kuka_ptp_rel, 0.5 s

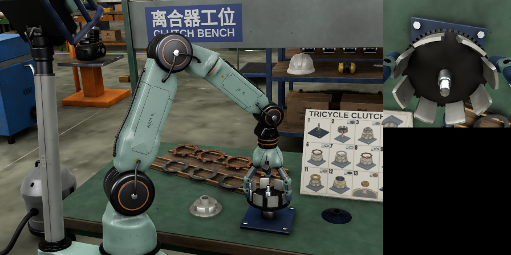R joints 49 13 114 11 47 -124, 266 -311 104, -1 1 -100, 37 93 1, 119, tips 0 -73 147, 56 34 146, -54 34 147. Torso joints 205. Base. Camera -947 -559 772, 87 35 -34, 35 -93 -7

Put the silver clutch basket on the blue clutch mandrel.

PTP_REL {A1 -0.70, A2 3.32, A3 1.53, A4 0.86, A5 -4.83, A6 -0.59}
GRIP(105.1)
SET_thumb({thumb_x -1.0, thumb_y -9.7, thumb_z -1.0})
SET_index({index_x 16.0, index_y 8.3, index_z 0.3})
SET_middle({middle_x -15.8, middle_y 8.4, middle_z 1.0})
